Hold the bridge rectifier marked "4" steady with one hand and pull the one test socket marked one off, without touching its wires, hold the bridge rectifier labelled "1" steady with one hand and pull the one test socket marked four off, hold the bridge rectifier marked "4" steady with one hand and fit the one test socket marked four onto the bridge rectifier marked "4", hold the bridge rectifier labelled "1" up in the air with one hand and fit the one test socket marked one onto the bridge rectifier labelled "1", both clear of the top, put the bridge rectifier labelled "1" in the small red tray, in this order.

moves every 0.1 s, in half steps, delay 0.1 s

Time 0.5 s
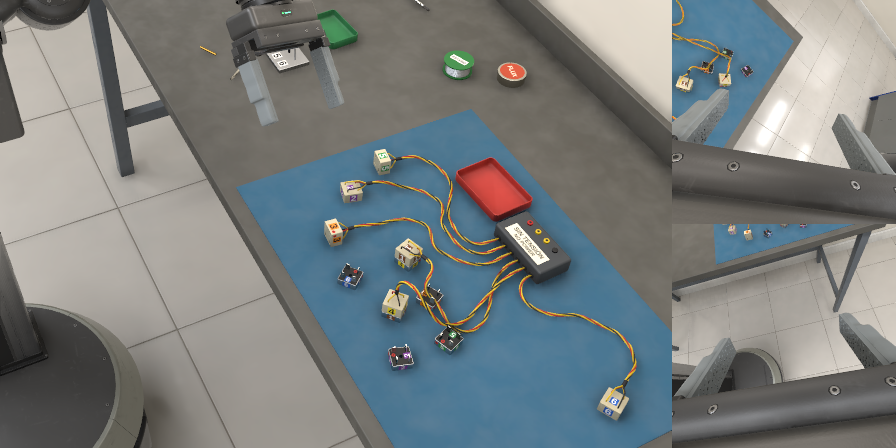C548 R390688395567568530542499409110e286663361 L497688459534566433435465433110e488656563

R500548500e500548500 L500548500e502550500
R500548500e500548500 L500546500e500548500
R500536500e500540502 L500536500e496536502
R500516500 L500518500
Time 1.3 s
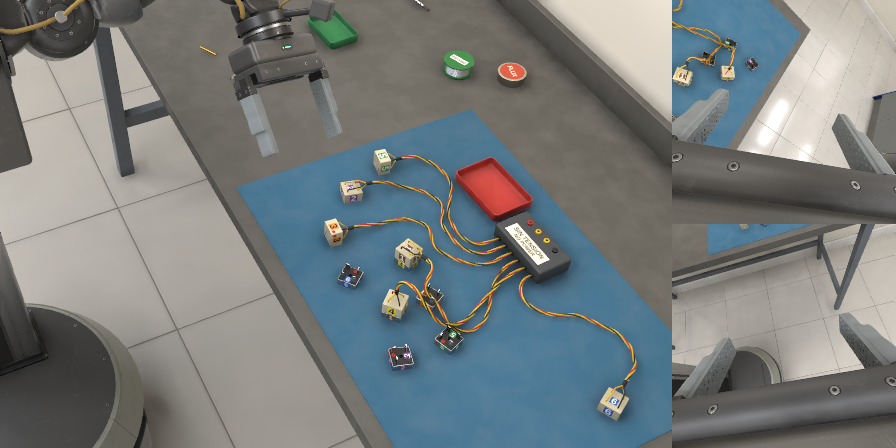C548 R390698395567567530542499409110e287673361 L497698459534566433435465433110e487666563

R502502502500500500460 L500502500500500500460
R528516515502502496460 L509516507504500498460e495500509
R562532532501502490460 L522536516508500497460e494508515
R583544539502502486460 L532548519508500497460e498524514
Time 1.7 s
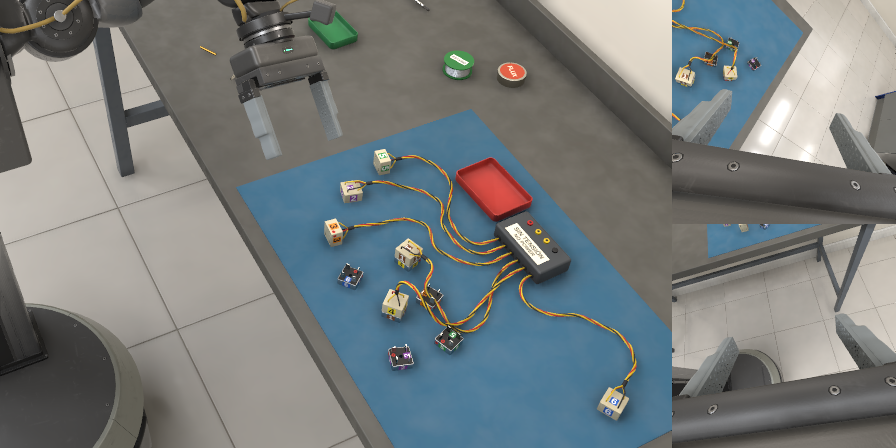C548 R396701398570565530541498409089e292676360 L498701461535567435434468432090e487667564

R589544541502504484460 L534552518508502497460
R589544543502504484469 L532552521510502495467
R585542543502504484500 L530548521510500495500
R585542541502504484500 L530548521510500495500
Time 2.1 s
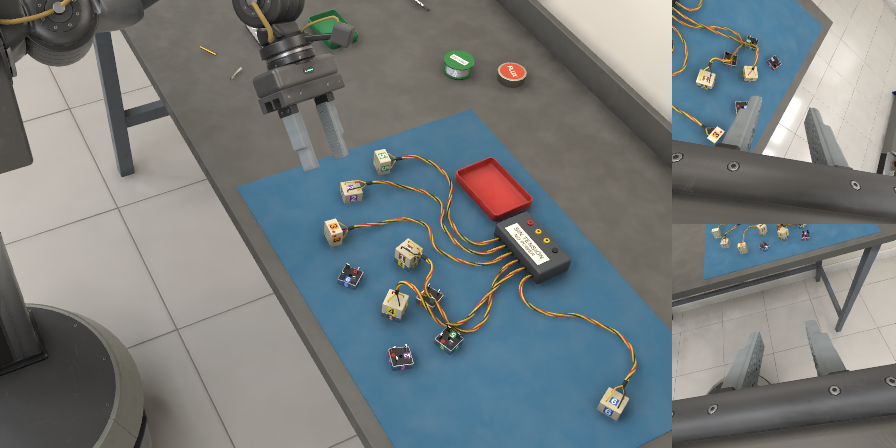C548 R415710407577557529539495408043e308686359 L506712465536570439433474431043e486672567

R585544539502504484500 L530548521510500495500
R587544541502504484500 L532550521510500495500
R587542541502504482500 L532550521510500495500
R585542541500504484500 L530550521510500495500
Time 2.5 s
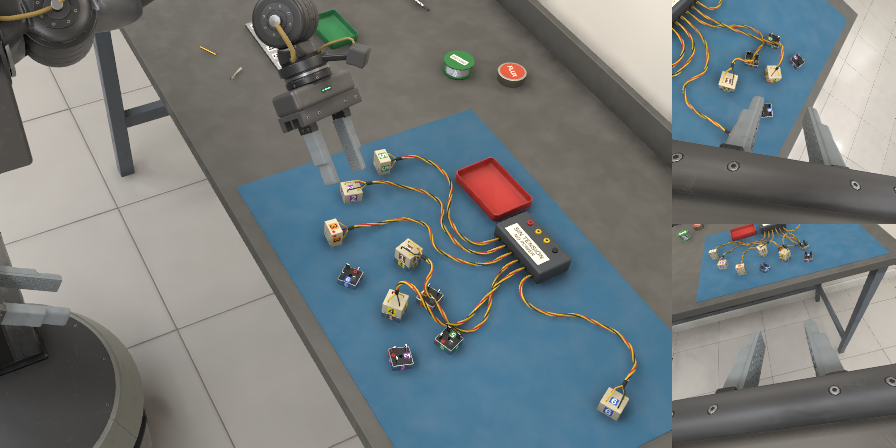C548 R433719416584547528536493407043e324700363 L512723469538573443432481429043e485673569

R585544541500504484500 L530548521510500495500
R585544541502504484500 L530548519510502497500
R585546541502504484500 L532550519510502497500
R585544539502504484500 L532550517510500495500
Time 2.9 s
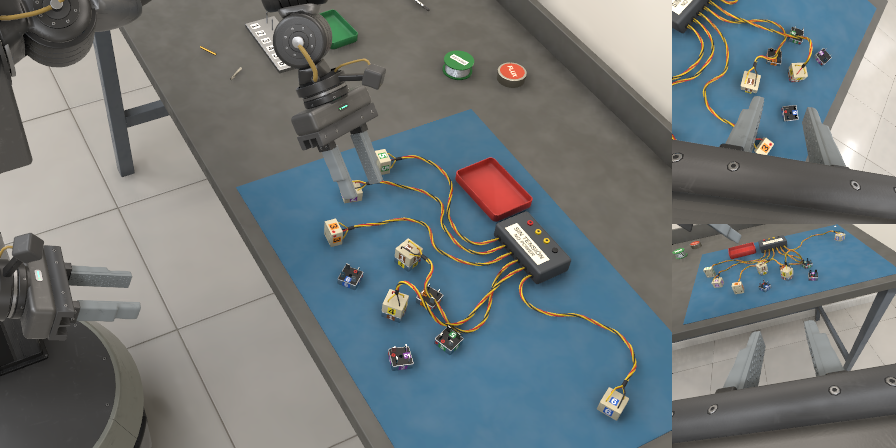C548 R451729425589537527533490406043e337716371 L519733473540576448431488429043e485673570

R585542541502504484500 L534548514510500495500
R585542541502506484500 L537546508510500495500
R585544541502506484500 L540544502510500495500
R585544539502504484500 L541536488510500495500
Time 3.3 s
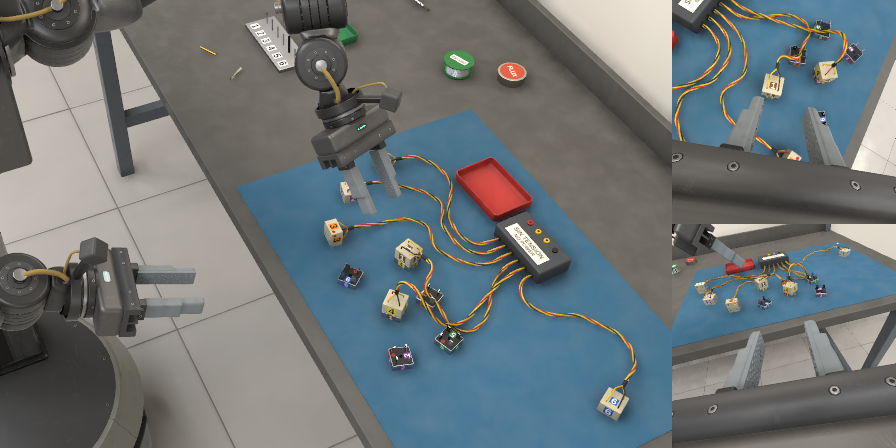C548 R468738434593527525529489405043e349729384 L527743475543578454430496428043e488676567

R582542537502504484500 L542524475508500495500
R557530526501504488500 L528512477506500497500
R521512510499502494500
L500496498
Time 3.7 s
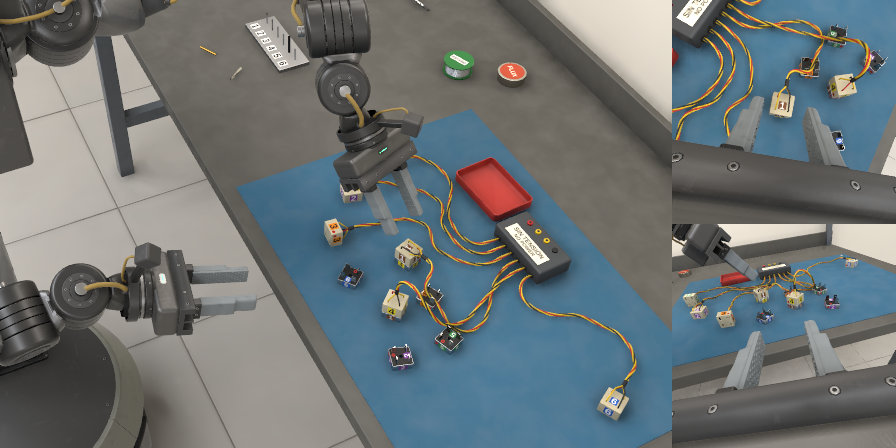C548 R481744439595519524526487404043e357735395 L533747471544579457430500428043e492681561

R496498498
L498500498
L506520495
L511542489500502500500
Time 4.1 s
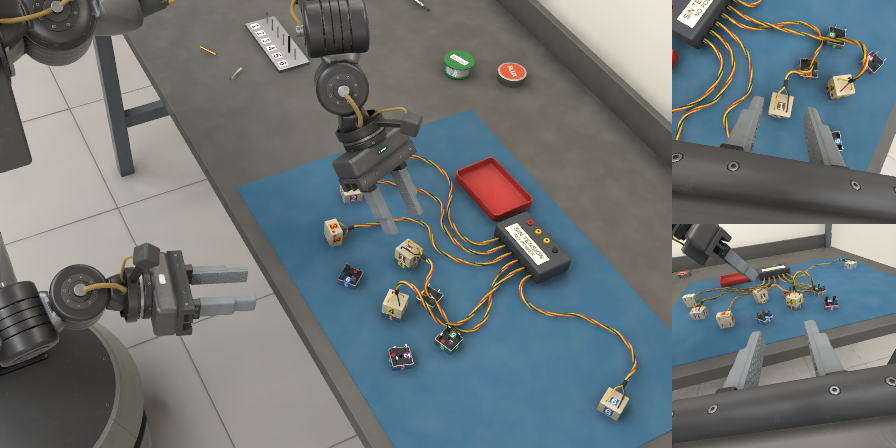C548 R480744439595519523526487404043e357735395 L533748471544579457430500428043e493681560

L511548487
L509540487
L507530491500500498500
L505524493
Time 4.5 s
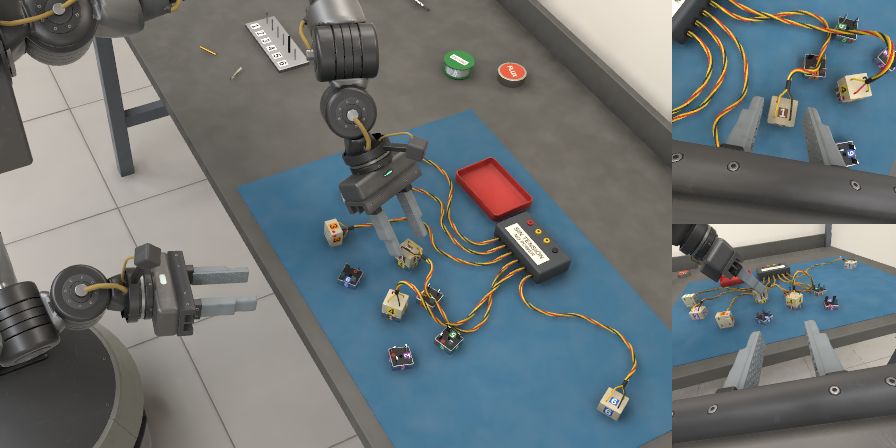C548 R480744439595519523526487404043e357735395 L536756468544579457430500429043e495684557

L504516496
hold
hold
hold
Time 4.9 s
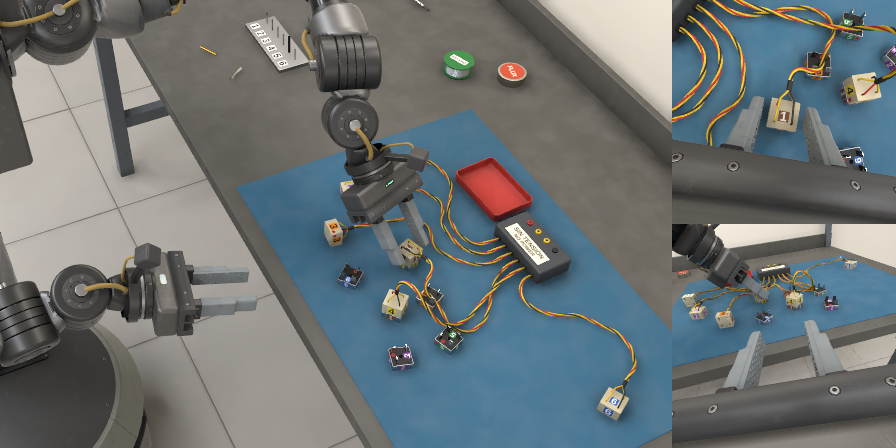C548 R480744439595519523526487404043e357735395 L536759468544578457430500429043e495685557

hold
L500498500500500500460
L500498500500500500460
L500498500500500500460
L500500500500500500466
hold
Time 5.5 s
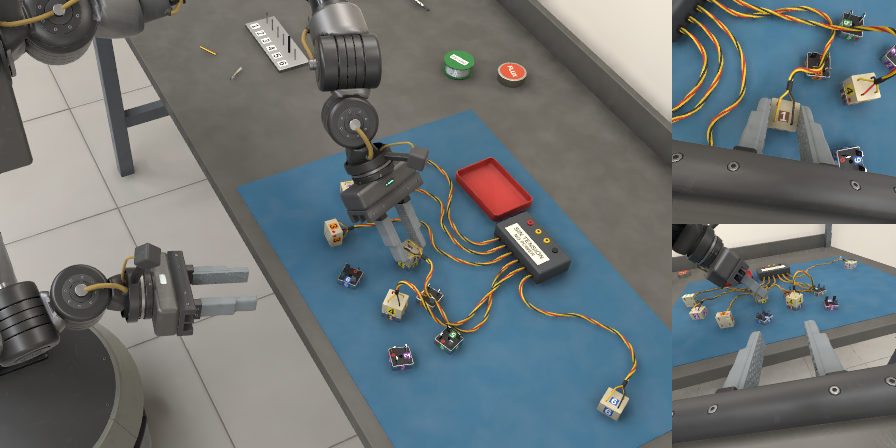C548 R480744439595519523526487404043e357735395 L536758468544578457430500429029e495685557

hold
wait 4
Le500490498
Le501482494
Le500478496
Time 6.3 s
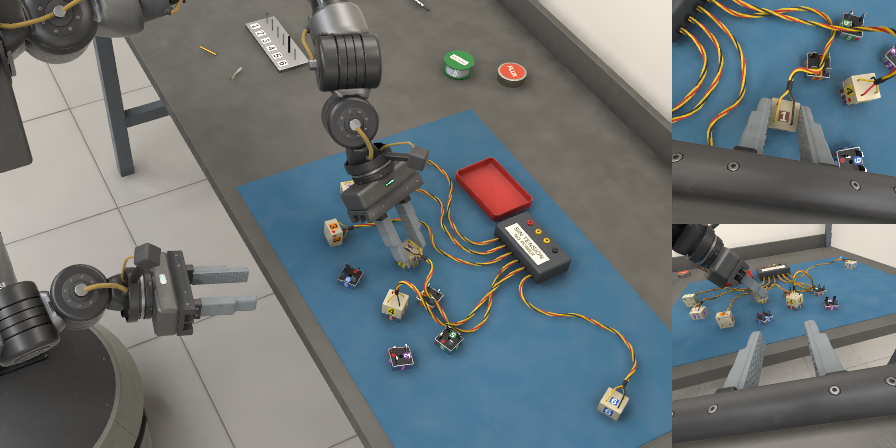C548 R480744439595519523526487404043e357735395 L536758468544578456430500429028e495683556

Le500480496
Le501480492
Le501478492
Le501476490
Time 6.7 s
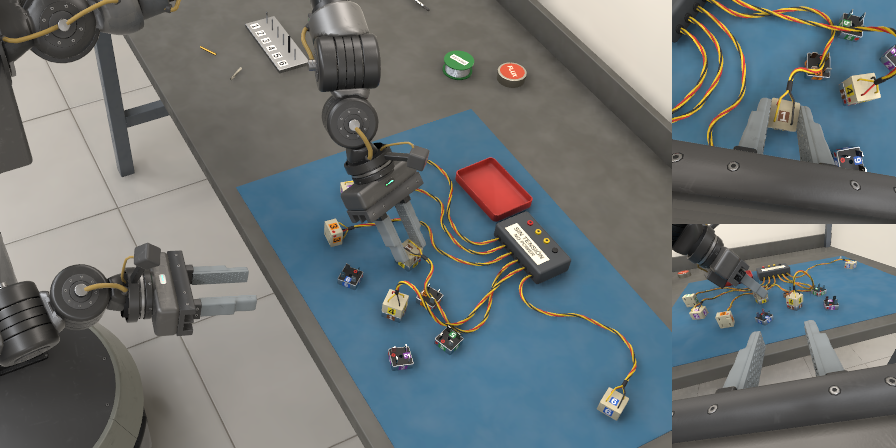C548 R480744439595519523526487404043e357735395 L536758468544578456430500429028e495679555

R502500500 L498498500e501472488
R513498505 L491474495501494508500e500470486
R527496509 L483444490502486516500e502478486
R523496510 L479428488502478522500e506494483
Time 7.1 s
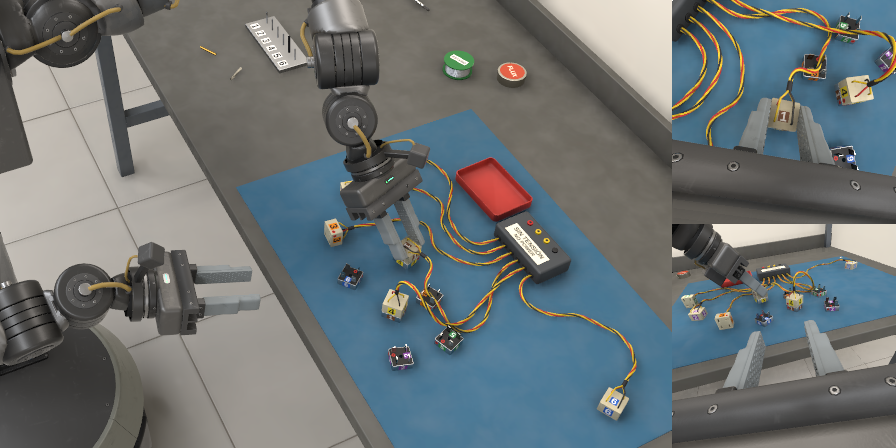C548 R483743440595519524526487404043e359735397 L535753467542581459433497426028e496673552

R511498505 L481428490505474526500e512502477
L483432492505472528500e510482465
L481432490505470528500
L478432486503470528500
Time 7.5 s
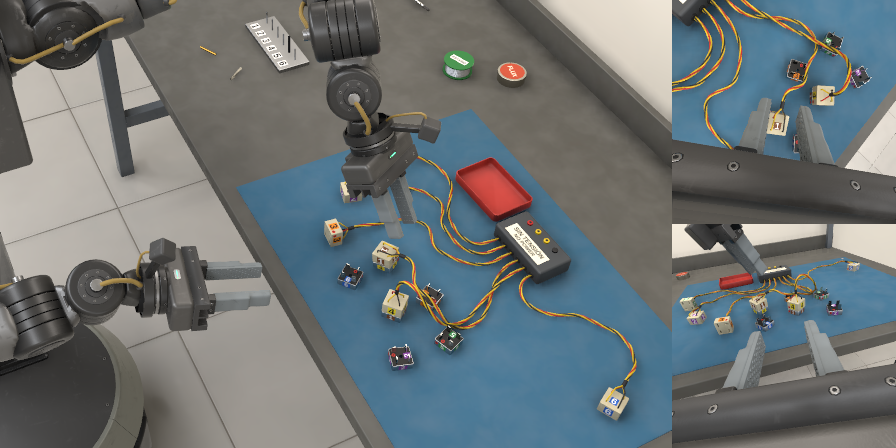C548 R485743441595519524526487404043e360734398 L531739465533589468451488414014e497668546

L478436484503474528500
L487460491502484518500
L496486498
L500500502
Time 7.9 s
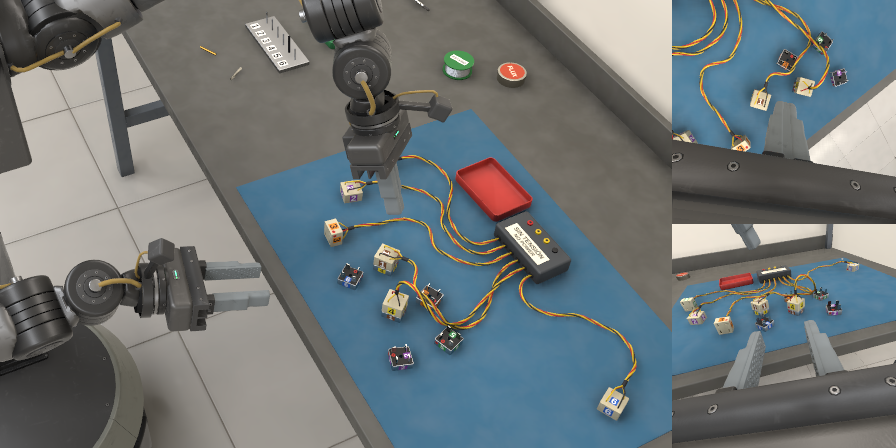C548 R484743440595519523526487404043e360734398 L528730463525593473464483408000e495657540

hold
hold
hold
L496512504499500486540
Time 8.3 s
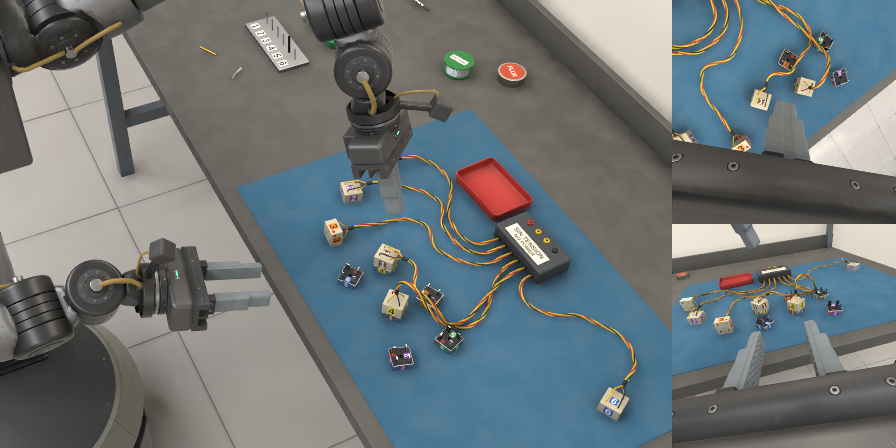C548 R484743441595519523526487404043e360734398 L528730463525593473463483408000e495657540

L493528511495502472540
L489532513492504465540
L489530511492504465535
L489530511494502464500
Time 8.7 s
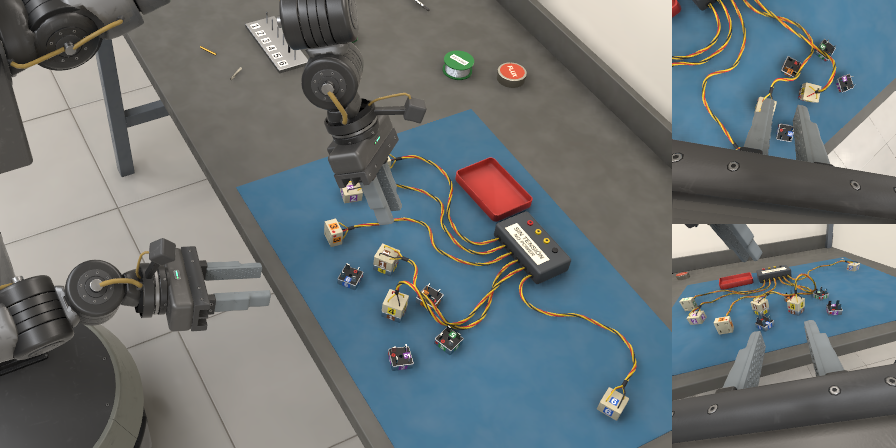C548 R484743441595519524526487404043e360734398 L526736465545584468458488410037e496666546

L489530509494502464500
L489530509494504464500e507536505
L489528511492504467500e504522502
L487530513492502467500e506528499
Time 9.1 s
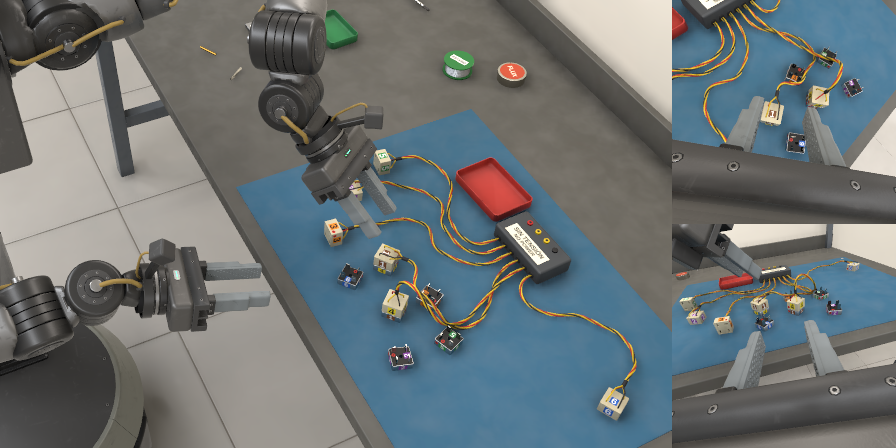C548 R484743441595519523526487404043e360734398 L524743467563569464454495411043e498674548

L489526511495502468500e510548497
L493516507496502478500
hold
hold
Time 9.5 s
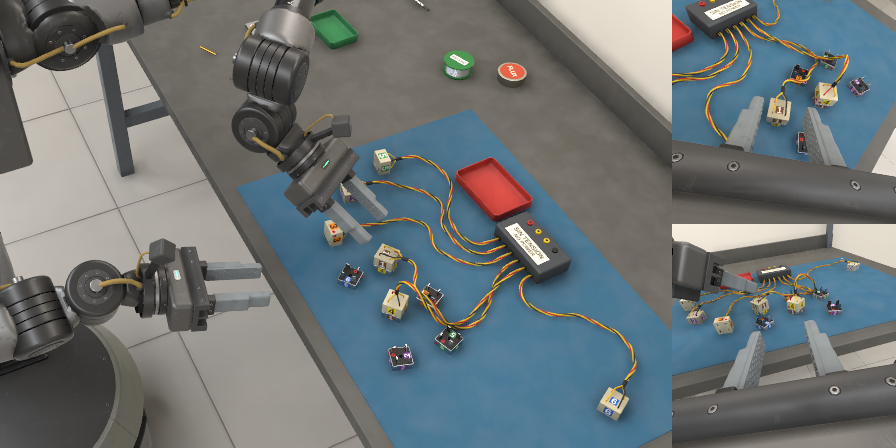C548 R485743441595519523526487404043e360734398 L522746469572557461453500412043e499681548

hold
hold
L500500500
L506512497
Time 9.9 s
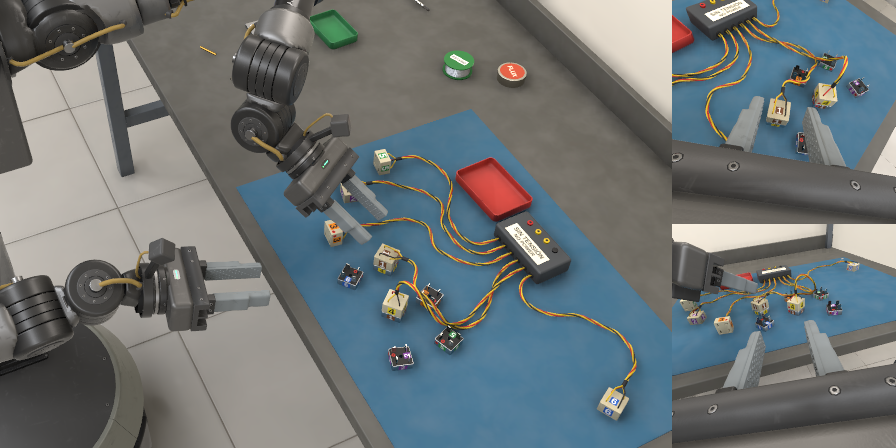C548 R484743441595519523526487404043e360734398 L522746469572557461453500412043e499681548

L515534492
L523546488
L523544489500500500500
L519536490
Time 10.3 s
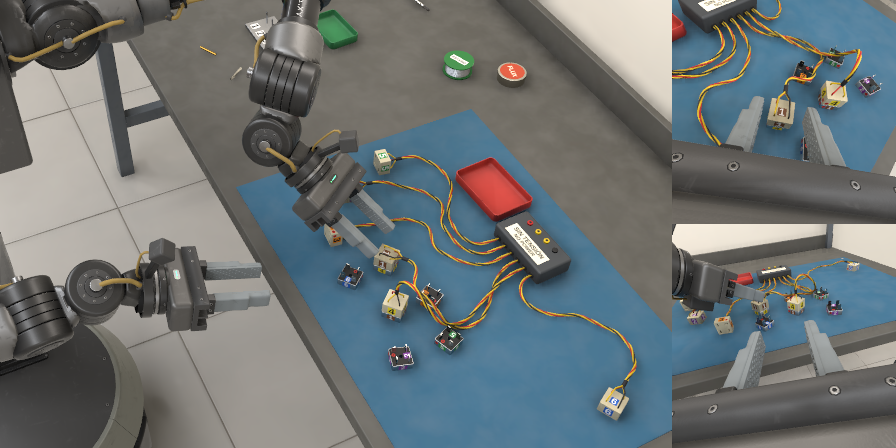C548 R484743441595519523526487404043e360734398 L527754467573557462453500412043e498684550

L513528491500500500500
L507516493
hold
L500500498
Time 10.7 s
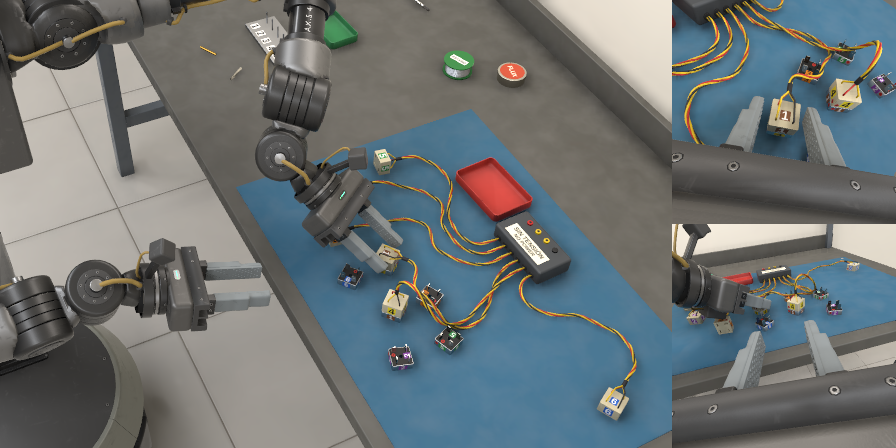C548 R484743441595519523526487404043e360734398 L529758466573557462454500411043e499687550

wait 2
L498500500500500500460
L498500500500500500460
L500500500500500500460
L500500500500500500466
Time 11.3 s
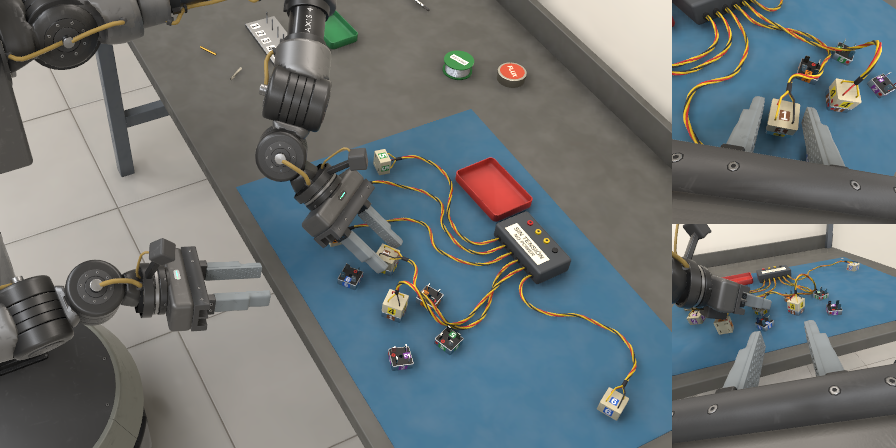C548 R484743441595519523526487404043e360734398 L529758466573557462453500411029e499687550

hold
hold
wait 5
Le502492496
hold
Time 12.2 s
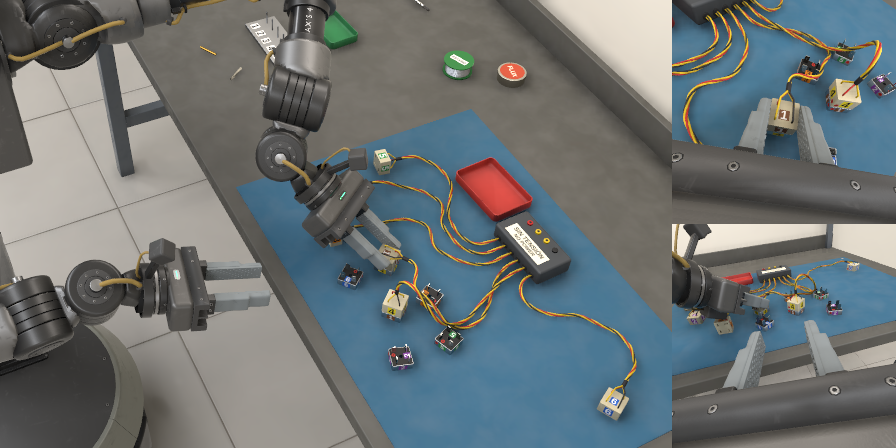C548 R484743441595519523526487404043e360734398 L529758466573557462454500411028e499686549

Le503480490
Le504474485
Le504472483
Le504468479
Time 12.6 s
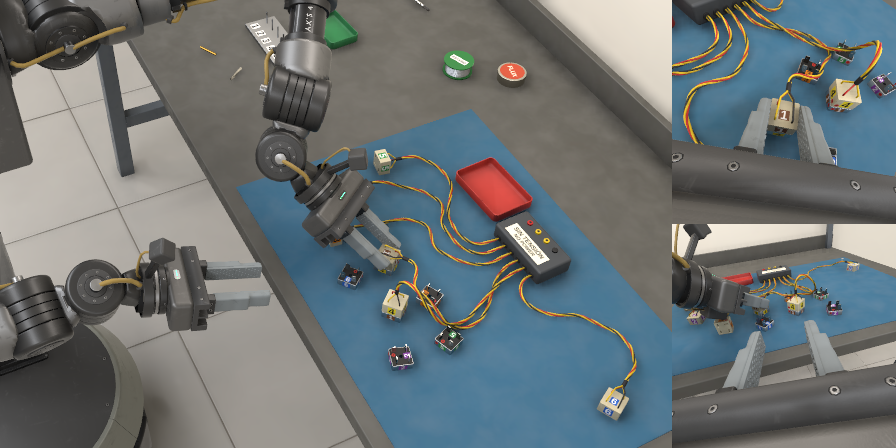C548 R484743441595519523526487404043e360734398 L529758466573557462454500411028e499682547

R500500498 L498496500500500502500e505458471
R501498492504496502500 L494474497501496508500e504424443
R502498484510492501500 L489450489500490516500e499394418
R500496482510492501500 L486438485503486524500e486378411
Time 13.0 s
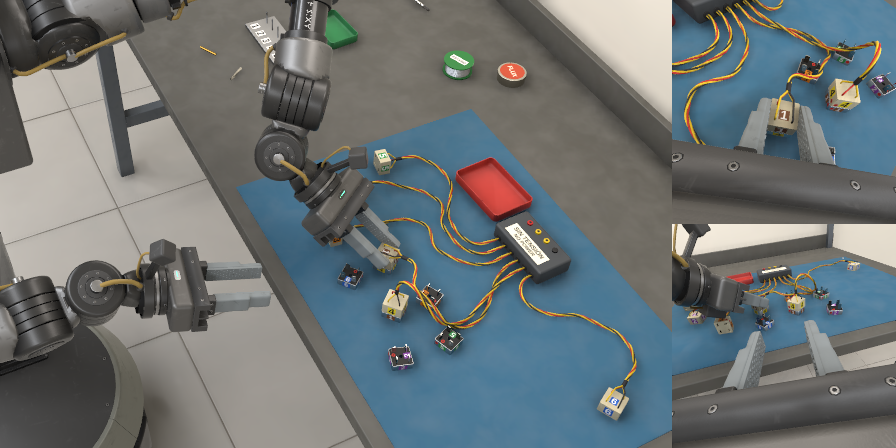C548 R485743440595519526528489405043e360733397 L528755465571559463455498411028e500668537

L489434487503482528500e470378427
R500498498 L491432493501478532500
L495432494501478532500
L497432494501478532500
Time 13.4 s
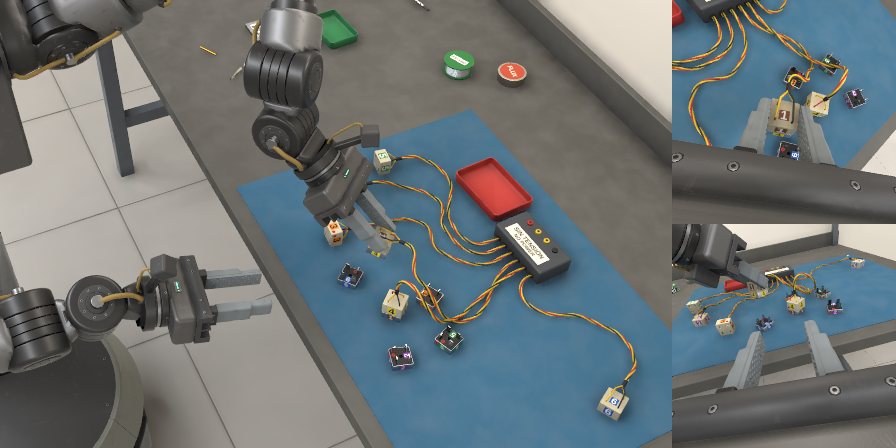C548 R485743438594518529530493405043e360733396 L526742462561574472468491406028e493646526

L495434490501478532500
L490434485502478534500
L484438480501480532500
L469458471501480532500
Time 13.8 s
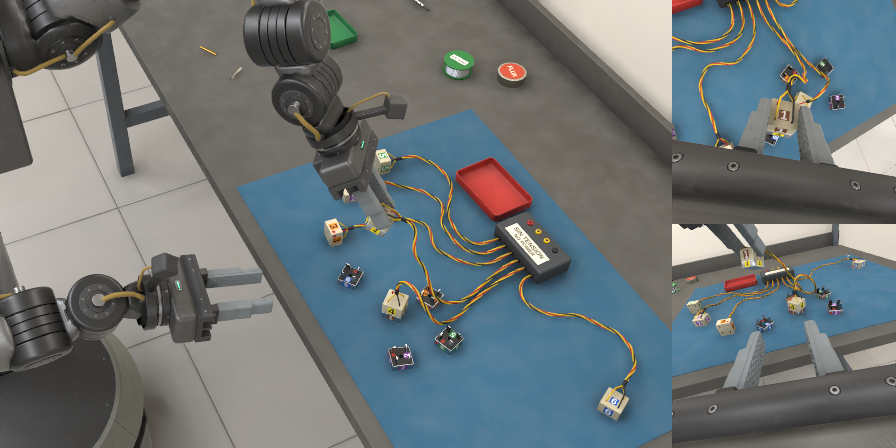C548 R485743438594518529531493405043e360733396 L524728460546587481486486402028e486635524

L454486465502480534500
L446514462502480534500
L446532464499480532500
L446540468499480532500
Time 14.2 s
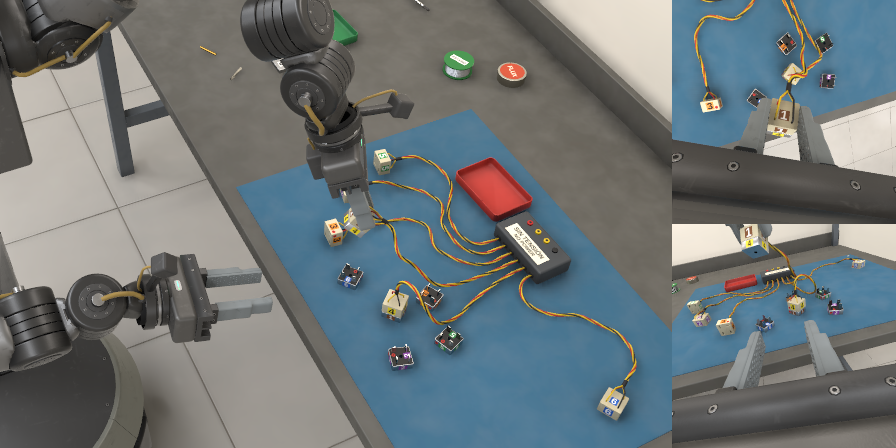C548 R485743438594518529530493405043e360733396 L515727453526596487505486401028e485633515

L449542471499482530500
L453538473501484528500
L457534476501484526500
L461530478501484524500
